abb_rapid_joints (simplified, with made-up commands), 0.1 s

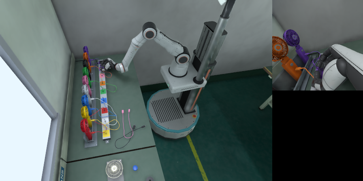R joints 14 45 109 64 -56 63, 741 -300 45, 84 -17 -51, -18 -98 3, 0, tips 25 50 154, 27 82 156, 9 62 96, -14 59 83, -31 58 75. Torso joints 479. Base. Camera 688 956 1137, -15 -62 -77, -97 25 -1
MoveAbsJ [14.5,45.2,109.0,64.3,-56.4,62.8], v10, fine, tool0;
g_MoveTo 0.4;
Set_thumb [24.7,50.0,153.8];
Set_index [26.8,82.0,156.3];
Set_middle [9.5,61.6,95.8];
Set_ring [-14.3,58.7,83.3];
Set_little [-30.8,58.0,75.4];
Set_torso [479.3];
Set_base [0.0,0.0,0.0];

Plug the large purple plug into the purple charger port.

MoveAbsJ [14.7,43.3,109.1,65.7,-52.5,57.5], v80, fine, tool0;
g_MoveTo 8.8;
Set_thumb [24.7,44.4,154.7];
Set_index [24.8,89.1,156.3];
Set_middle [8.4,61.9,103.9];
Set_ring [-14.3,57.2,89.0];
Set_little [-30.0,56.0,83.0];
Set_base [0.0,0.2,0.0];
